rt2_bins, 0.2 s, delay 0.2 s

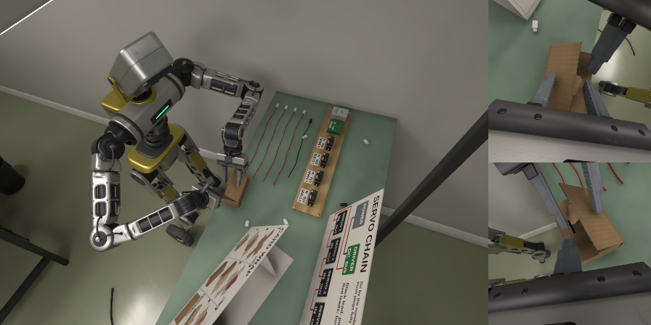R 391 -93 61, 6 74 -67, 100 -7 1, 0. L 418 -47 77, 14 -48 -86, -99 -15 -8, 47. Base. Camera 788 -470 1015, -33 46 -83, 87 49 -7

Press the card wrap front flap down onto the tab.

0 128 128 128 128 128 128 255 129 128 124 128 127 128 146 128 128 128
